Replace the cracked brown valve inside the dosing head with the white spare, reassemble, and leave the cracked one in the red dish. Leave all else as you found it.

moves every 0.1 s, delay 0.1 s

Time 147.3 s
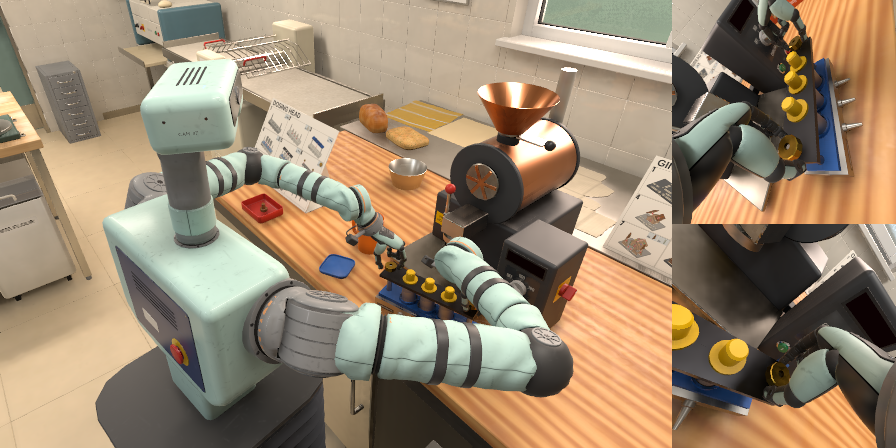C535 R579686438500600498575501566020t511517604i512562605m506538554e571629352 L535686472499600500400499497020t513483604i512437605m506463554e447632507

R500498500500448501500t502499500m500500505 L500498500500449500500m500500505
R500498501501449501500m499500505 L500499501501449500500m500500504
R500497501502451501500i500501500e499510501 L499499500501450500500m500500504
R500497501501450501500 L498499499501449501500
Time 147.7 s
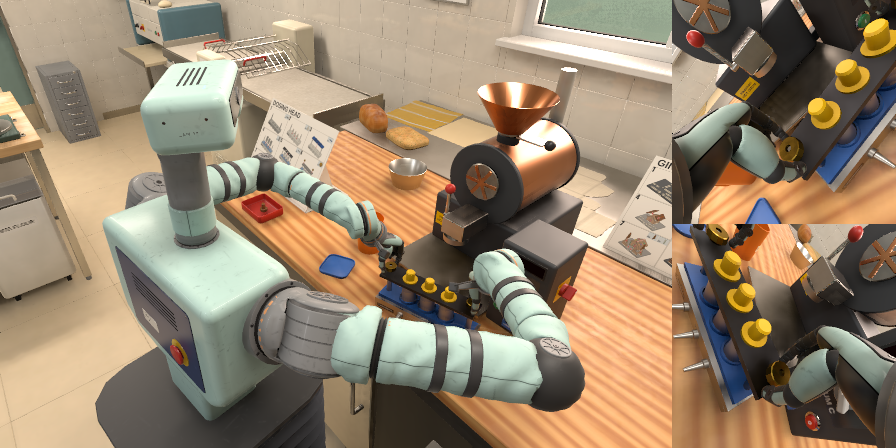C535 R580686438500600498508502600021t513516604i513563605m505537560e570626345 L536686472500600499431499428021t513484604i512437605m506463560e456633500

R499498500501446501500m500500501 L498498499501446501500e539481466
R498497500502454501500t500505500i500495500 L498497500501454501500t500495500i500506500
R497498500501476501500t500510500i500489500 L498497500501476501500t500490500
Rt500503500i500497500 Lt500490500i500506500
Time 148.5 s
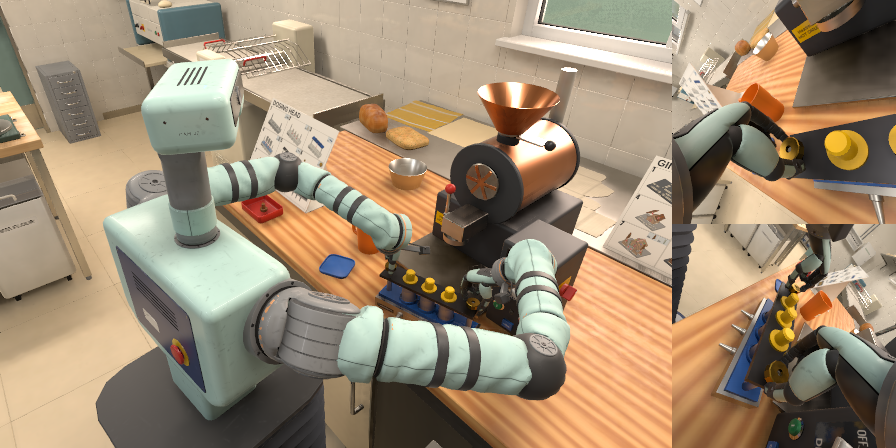C535 R580686439500600500440500580014t512521604i513558605m505537560e570634354 L536686472500600500495500400015t513481604i512443606m506463562e472626486

R499498500499535499500m500500497 L498499499500535500500i503517494m500500497
R498498500500551499500 L498498499500550500500i503518495m500500497
R498498499501553499500m500500497 L498498500500553500500t501482495i503518494
R498498499501551500500e500491491 L498499500500552500500t501483495m500500497
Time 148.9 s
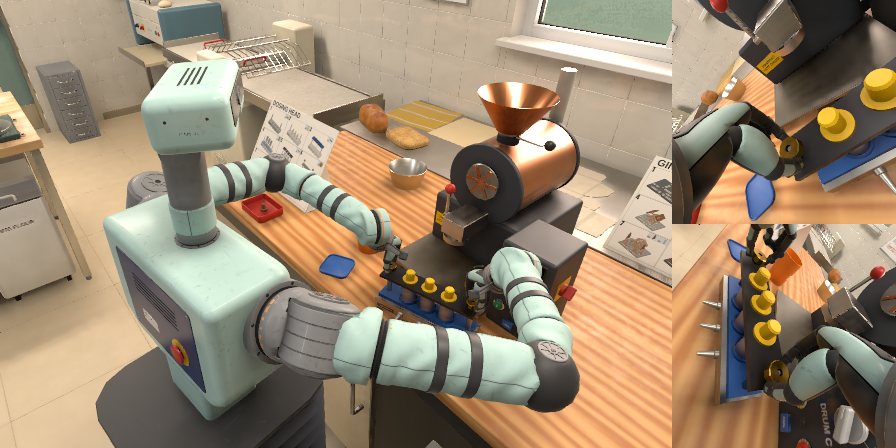C535 R580686438501600499492502600013t512521604i513557605m505537557e570629347 L536686472499600500444500417013t513479604i513443606m506463558e464631494

R498498500501551500500 L498499500499552499500
R498498500501551500500m500500498 L498498500499552499500
R498497501501552499500 L498498499499552500500m500500498
R498497501500553499500 L498499499499553500500
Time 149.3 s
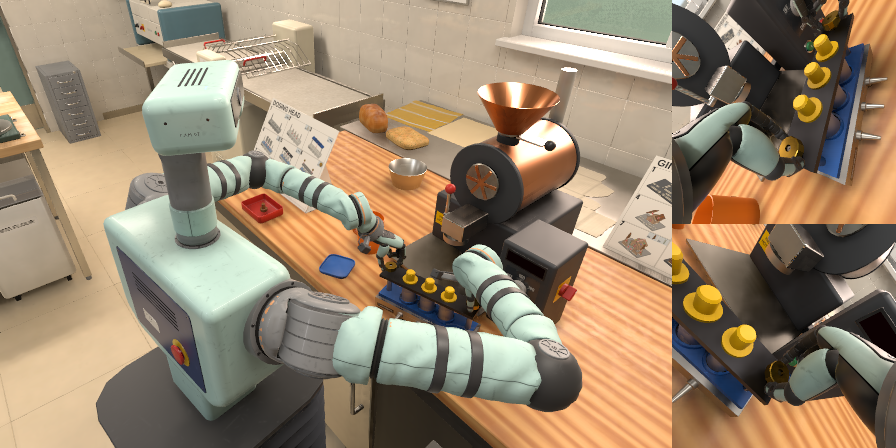C535 R580686438499600500564501577013t512521604i513558605m505537554e570628346 L536686472499600501402499482013t514478604i513442606m506463556e450634505

R499498501499554499500t504517496m500501499 L498498500499553499500
R499498501499554499500 L498498501499553499500m500499498
R498497501499543498500t502510498i501491498 L498498500498543499500t500491498i501511497m500500499
R498497501499521498500t500501500i500499500m500499500 L498498500498521499500t500499500i500501500m500500501
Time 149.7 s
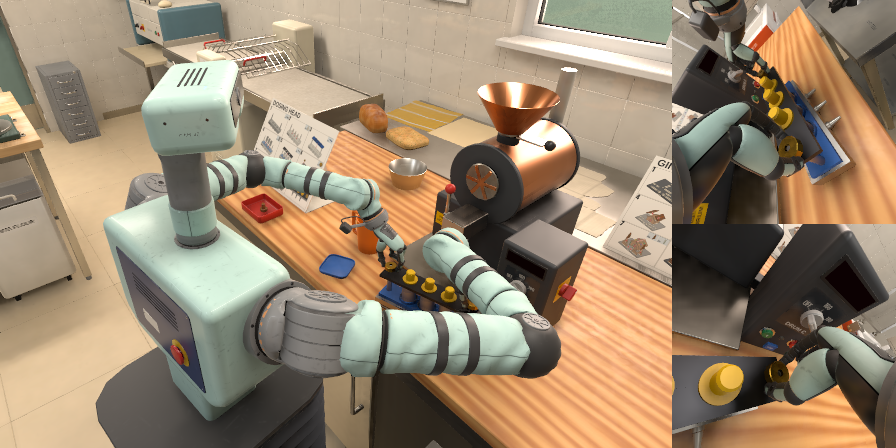C535 R580686438499600501600501508014t512521604i513557605m505538553e570631361 L536686472500600501418499557013t513478604i513442606m506463553e447634506

Rt500499500i500501500m500499501 L498498500499505500500t500501500i500499500
Ri500502500 Lt500502500i501499500m500500501
Rt501499500i500502500 Lt500502500i501499500
Rt500498500i500502500 Lt499503500i500498500
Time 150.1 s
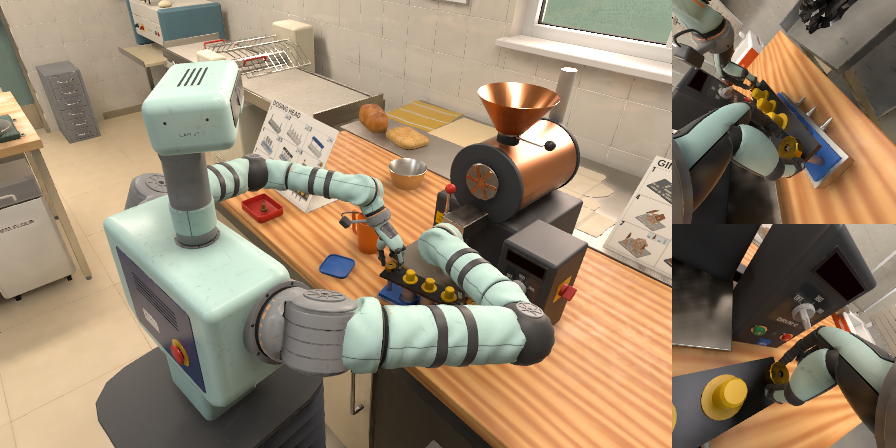C535 R580686439500600500600500497017t511519604i513560605m505537554e570631366 L536686472500600500425500566016t513480604i513439606m506463554e449636505

Rt500497500i500502500 Lt500504500i500497500
Ri500501500
R499499499t501498500i500501500m500500504 Lt500502500m500501502
R499499499500490500500m500500505 L499499499500490500500m500500505
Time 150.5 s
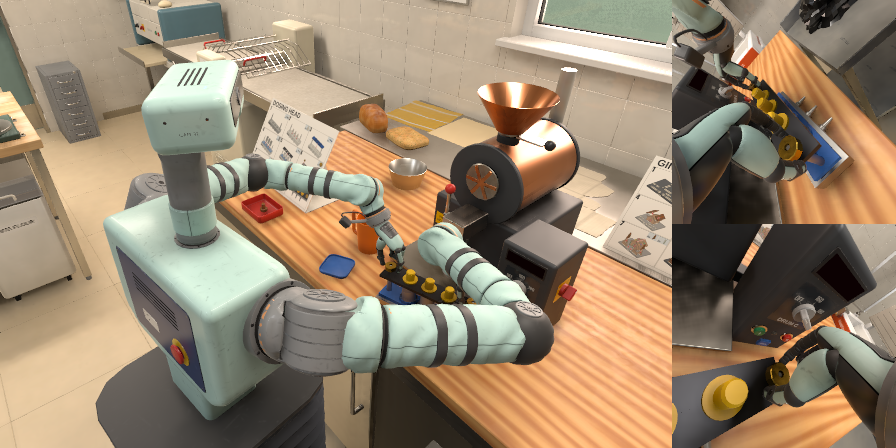C535 R580686439500600500600500497020t511517604i513562605m505537554e570631366 L536686472500600500425500566021t513483604i513436606m506463554e449636505

R499499499500470500500i500501500m500500505 L499499499501470500500t500501500i500501499
R498498499500455500500t501499500m500500505 L498498499501455500500m500500505
R498497498500450500500 L498498498500451500500e498500501
R499498499501449500500 L499498498499450500500m500500503
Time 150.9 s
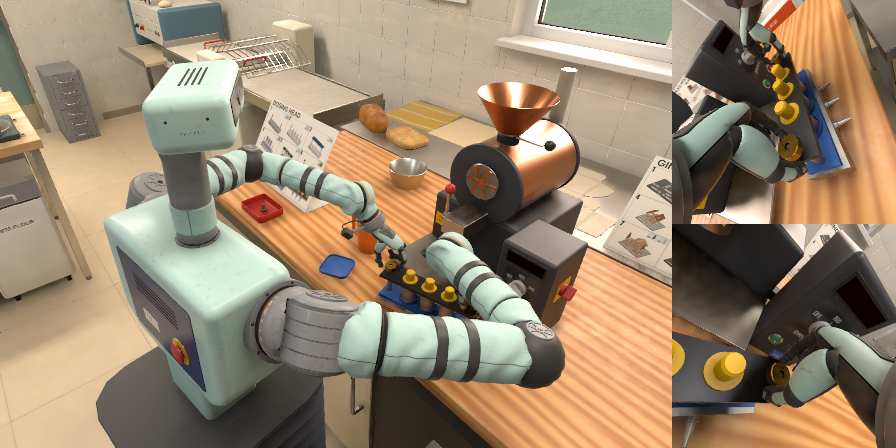C535 R579686439500600499589501545021t512516604i513563605m505536560e570632357 L536686472499600501402499522021t513484604i513437605m506464560e447631507

R500499500501448501500m500500501 L500498499500448499500
R500499500500448501500 L500499500501448499500
R500498500501449501500 L499499501501449500500
R500497500501450501500 L499499501501449500500
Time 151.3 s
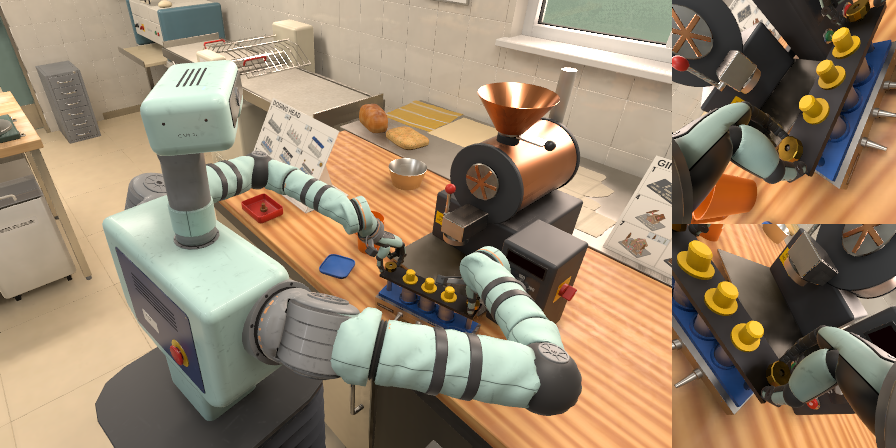C535 R579686438500600498531502595022t512515604i513563605m505536562e570628345 L536686472500600499415499447021t513484604i513437605m506463562e452633503

R500497500501449500500 L498499499501448501500
R499497501501445501500 L498498499501446501500e539484466
R498497501501449502500t500504500i500497500 L498498499501450501500t500496500i500503500
R497497501501471501500t500510500i500491500 L498497500501471501500t500491500i500508500
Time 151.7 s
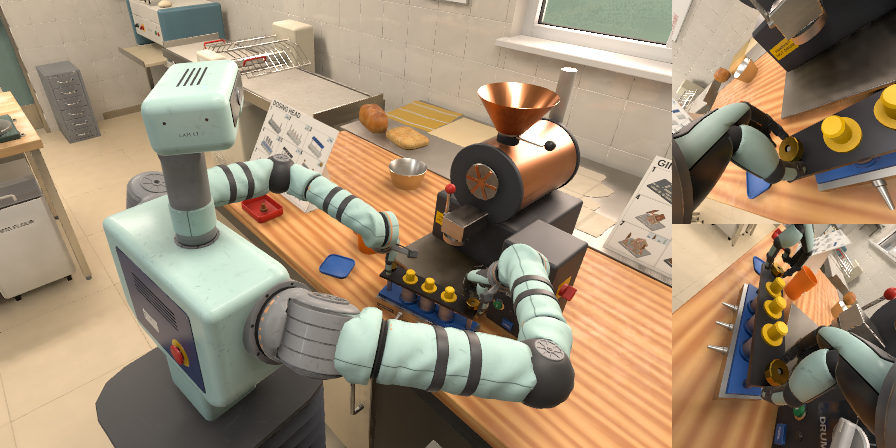C535 R580686438501600499454501589022t512515604i513563605m505536562e570631349 L536686472501600499479500402021t513484604i513437605m506463562e467630491

Rt500502500i500499500 Lt500499500i500503500
R497497501500499500500t501506499i501494499m500500499 Lt500495499i500504500m500500499
Rt501511497i502489497m500500497 Lt501488497i501509498m500500497
Rt502516495i502484495 Lt501482495i502514496
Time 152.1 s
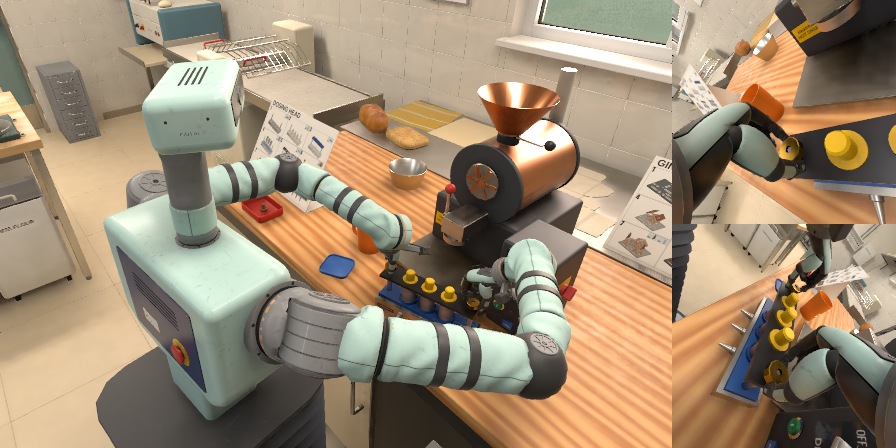C535 R580686439500600500440500580015t512520604i513559605m505536561e570633354 L536686472500600500495500400016t513481604i513442605m506463562e472627486

R498498500500508500500i502486496m500500497 L499499500500508500500t500487497i501510497m500500497
R498498500499530500500t502517495i502484496m500500497 L499499500500530500500t500491499i501507499m500500497
R498498500499548499500 L498499500499548500500
R498498500501552499500m500500497 L497499500499552500500t501489498i501509498m500500497
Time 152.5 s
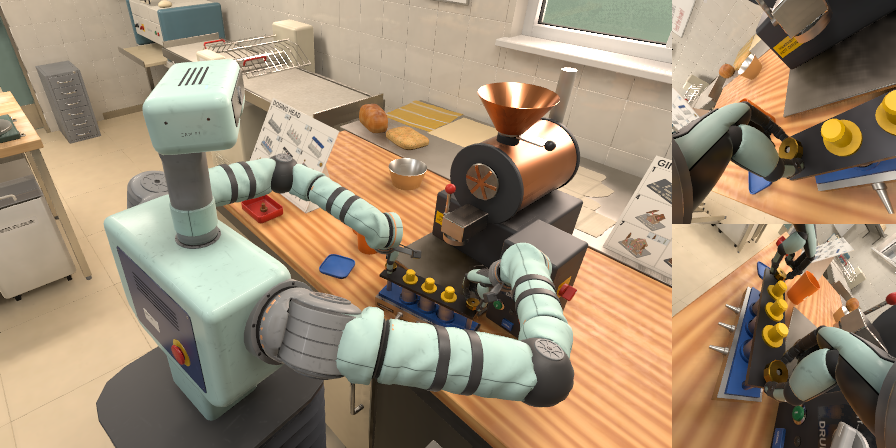C535 R580686438500600498468502595013t512521604i514557605m505536557e570632350 L536686472499600500465500406014t513479604i513442605m506463558e468629490

R498498500501550500500 L497499501500551499500t501487497i502512497
R497499500500549500500 L498499500500550499500t500486496i502514496m500500497
R498498500501550499500m500500498e500512506 L498499500499551500500t499485495i502516495e471500520
R498498500501552499500 L498499500499552500500t499484495i502517495m500500498
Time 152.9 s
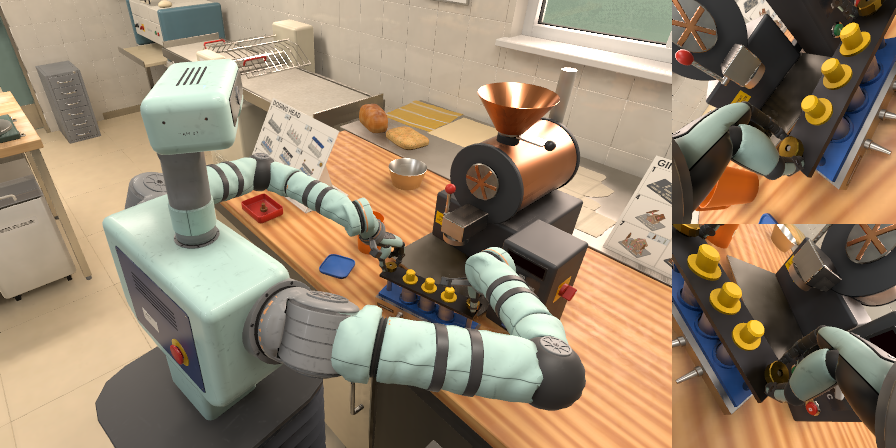C535 R580686438500600499542502591013t511521604i513557605m505536555e570626345 L536686472499600500410499457013t514478604i513442605m506463555e454634502

R498498500500554499500 L498499500499553499500m500499498
R498498501500554499500t505517495m500501499 L498499501499553499500t499485496
R498498501500553499500 L498498501499553499500
R498498501499548499500t503512497i501489497 L499498500499548499500t500490497i502512497
